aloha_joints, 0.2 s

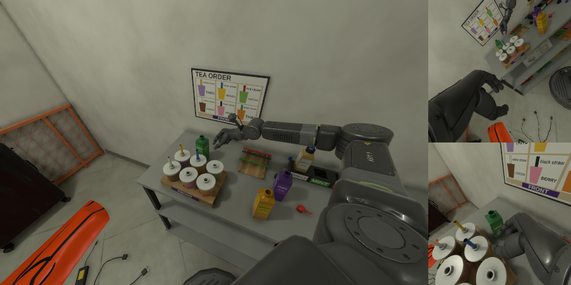R joints 75 73 -90 99 80 -26 67, 527 -318 194, 17 67 -72, 92 -36 -12, 12, tips 15 28 125, 15 66 126, 6 44 74, -10 41 66, -22 40 59. L joints 56 77 -24 114 112 -88 -21, 350 313 379, 0 0 -100, -50 87 0, 37, tips 15 -20 124, 24 -73 125, 7 -73 125, -10 -40 66, -22 -39 60. Torso joints 361. Base. Head -30 40. Camera 67 -43 663, 66 -38 -65, -50 -87 0
[0.969, 1.347, -0.417, 1.996, 1.948, -1.528, -0.370, 0.39, 0.015, -0.020, 0.124, 0.024, -0.073, 0.125, 0.007, -0.073, 0.125, -0.010, -0.040, 0.066, -0.022, -0.039, 0.060, 1.309, 1.281, -1.574, 1.725, 1.397, -0.460, 1.177, 0.13, 0.015, 0.028, 0.125, 0.015, 0.066, 0.126, 0.006, 0.044, 0.074, -0.010, 0.041, 0.066, -0.022, 0.040, 0.059, 0.361, 0.000, 0.000, 0.000, -0.524, 0.698]

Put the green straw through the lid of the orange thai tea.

[0.969, 1.347, -0.417, 1.995, 1.948, -1.528, -0.370, 0.39, 0.015, -0.021, 0.124, 0.024, -0.073, 0.125, 0.007, -0.073, 0.125, -0.010, -0.040, 0.065, -0.021, -0.039, 0.060, 1.336, 1.274, -1.579, 1.725, 1.217, -0.635, 1.321, 0.13, 0.015, 0.028, 0.125, 0.015, 0.065, 0.126, 0.006, 0.044, 0.073, -0.010, 0.041, 0.066, -0.021, 0.040, 0.059, 0.361, 0.000, 0.000, 0.000, -0.524, 0.698]
